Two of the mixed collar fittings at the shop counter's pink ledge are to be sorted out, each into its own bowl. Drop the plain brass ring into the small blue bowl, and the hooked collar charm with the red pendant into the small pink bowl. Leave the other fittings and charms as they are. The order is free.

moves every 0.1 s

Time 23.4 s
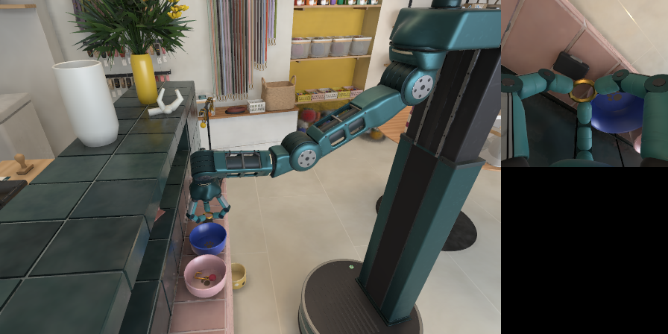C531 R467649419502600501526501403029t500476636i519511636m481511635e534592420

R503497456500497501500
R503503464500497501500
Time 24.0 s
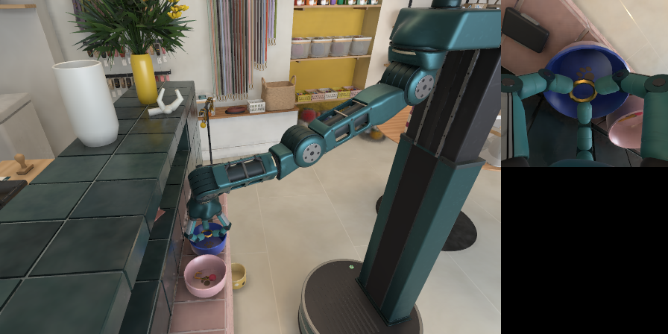C531 R468651401501600500530500405029t500476636i519511636m481511635e533583410

hold
hold
Rt500502499i497498499m503498499
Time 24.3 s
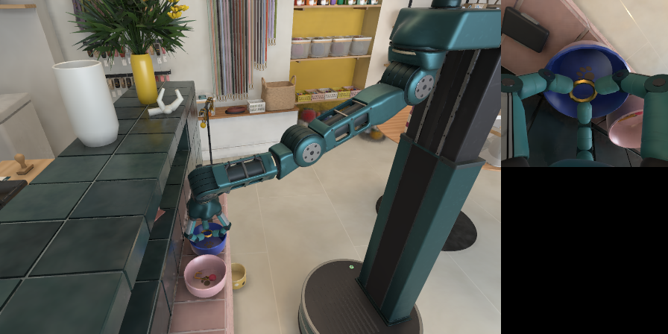C531 R468651401501600500530500405029t500476636i519511636m481511635e533582410

R500501500t500501500i499500500m501500500
Rt500499500i501500500m499500500
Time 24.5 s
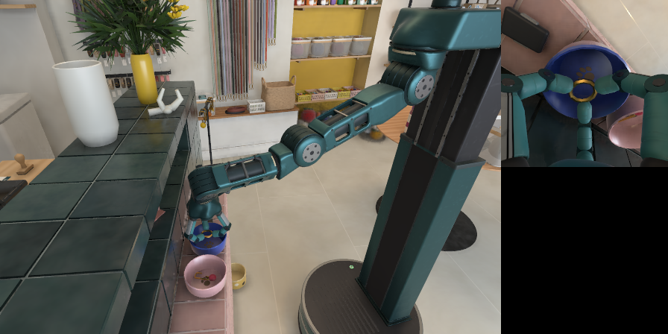C531 R468651401501600500530500405028t500476636i519511636m481511636e533582410

R500500500500500501500t500498500i502501500m498501500
Rt500493500i506504500m494504500
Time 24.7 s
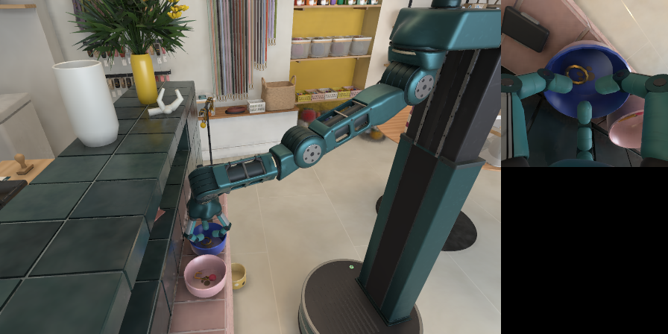C531 R468652401500600500530500405032t500475636i520512636m480512636e533583410

R501499500i507504500m494504500
R501492500m495503500
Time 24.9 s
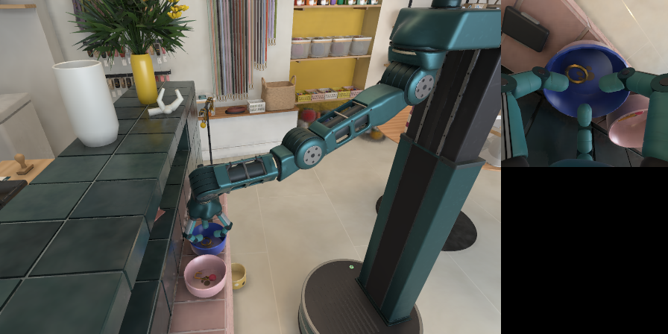C531 R468651401500600500530500405041t500470636i525514636m475514636e534584410

R503484500t500496501i505503502m495503502
R508476500t500494507i508504509m492505509
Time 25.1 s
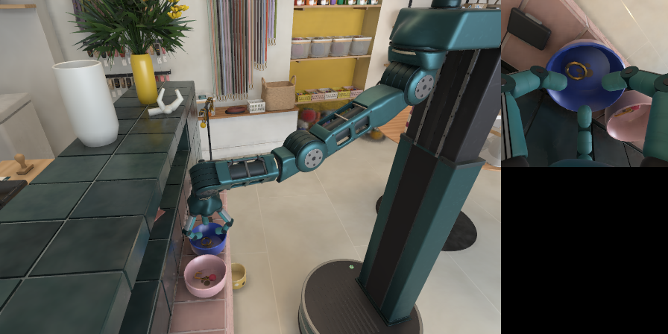C531 R469647401500600500530500405047t500468637i528516637m472516637e535586410

R514471501t500496505i503502503m496502503
R523470502t500495507i506503508m494503508
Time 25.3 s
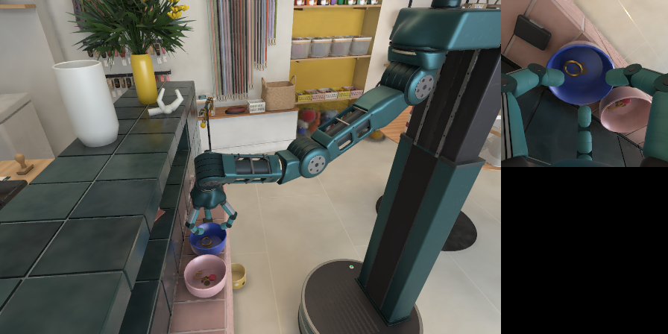C531 R472640401499600500530500405055t500464642i531518641m469518641e537591411

R530473503t500494509i506504509m494504509
R524484502t500494508m494503509
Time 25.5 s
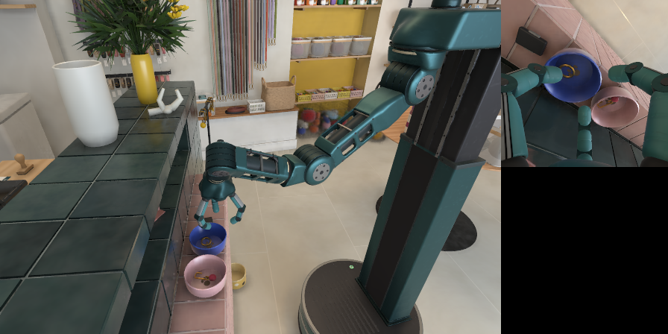C531 R479635402499600500530500405066t500460648i537521649m463521648e541597411

R511494501
hold
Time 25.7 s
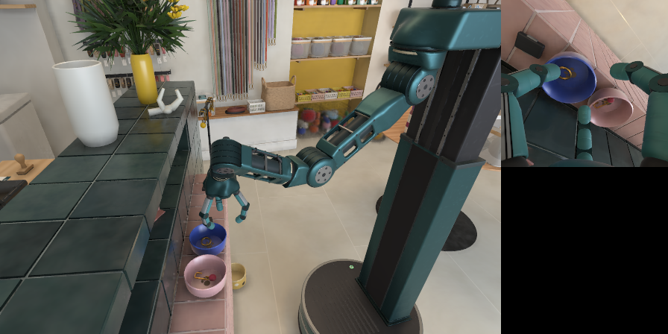C531 R480634402499600500530500405070t500458651i538522651m462522651e542599411

hold
Rt500499500
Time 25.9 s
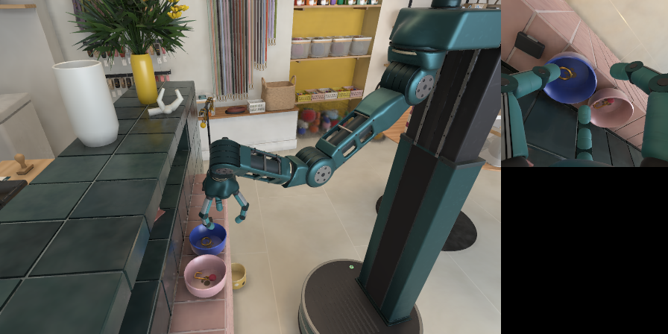C531 R480634402500600500530500405069t500458651i538522651m462522651e542599411

hold
hold
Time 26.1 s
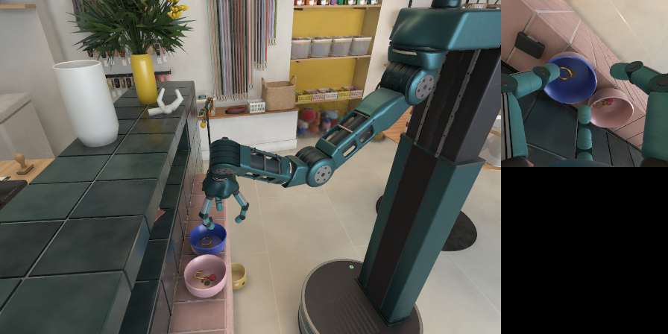C531 R480634402500600500530500405070t500457651i538522651m462522651e542599411

hold
hold
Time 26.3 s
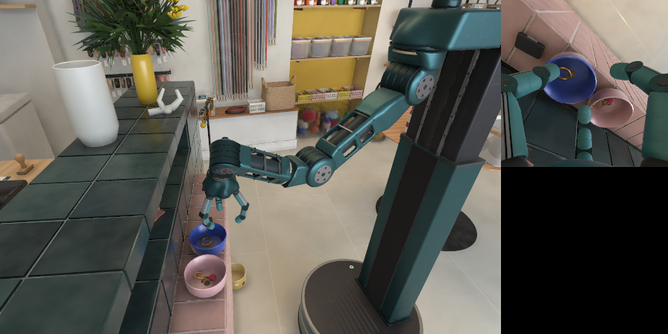C531 R480634402500600500530500405070t500457651i538522651m462522651e542599411

hold
hold
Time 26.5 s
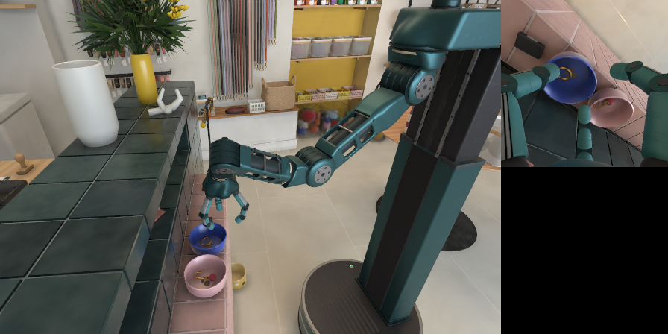C531 R480634402500600500530500405070t500457651i538522651m462522651e542599411

hold
hold
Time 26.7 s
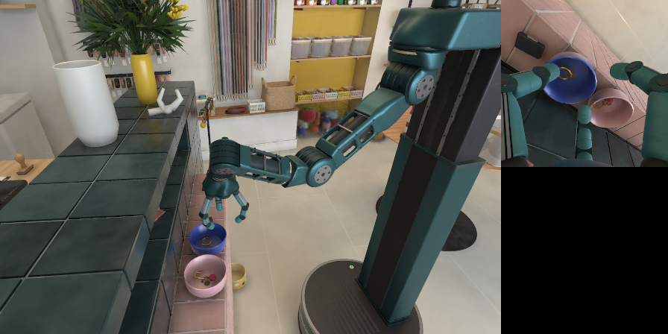C531 R480634402500600500530500405070t500457651i538522651m462522651e542599411

hold
hold
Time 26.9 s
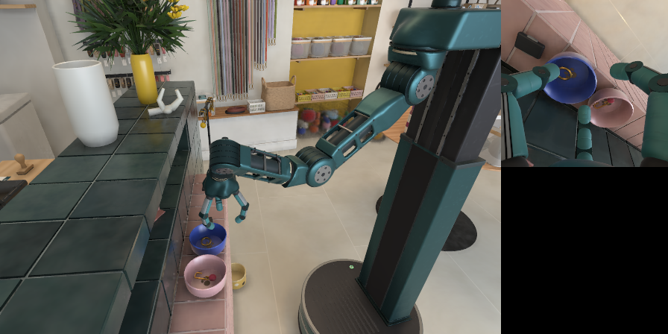C531 R480634402500600500530500405070t500457651i538522651m462522651e542599411

done
